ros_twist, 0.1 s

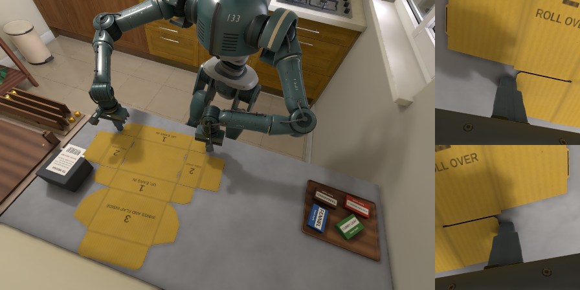R 514 -234 12, 0 -1 -100, 32 -95 1, 0. L 382 151 12, 0 0 -100, 33 -95 0, 0. Base. Camera 804 386 762, -51 -24 -83, -52 85 8

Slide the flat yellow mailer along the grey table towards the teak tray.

right_twist: {linear: {x: 0.001, y: -0.001, z: 0.020}, angular: {x: 0.00, y: 0.00, z: 0.00}}
right_gripper: {position: 0.000}
left_twist: {linear: {x: 0.000, y: -0.003, z: 0.022}, angular: {x: 0.00, y: 0.00, z: 0.00}}
left_gripper: {position: 0.000}
cmd_vel: {linear: {x: 0.000, y: 0.000}, angular: {z: 0.00}}
